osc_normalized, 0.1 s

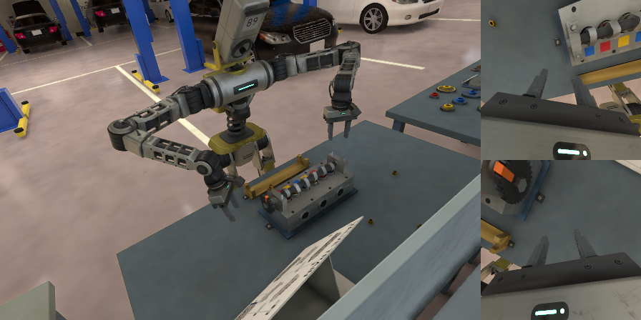R 422 -296 122, 18 18 -97, 70 -71 0, 50. L 420 201 201, 0 0 -100, -50 -87 0, 50. Base. Camera 994 -536 758, -73 38 -57, 54 83 -14

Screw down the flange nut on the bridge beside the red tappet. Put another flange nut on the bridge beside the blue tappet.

[0.000, 0.000, 0.000, 0.000, 0.000, 0.000, 0.09, 0.000, 0.000, 0.000, 0.000, 0.000, 0.000, 0.09, 0.018, 0.000, 0.001]
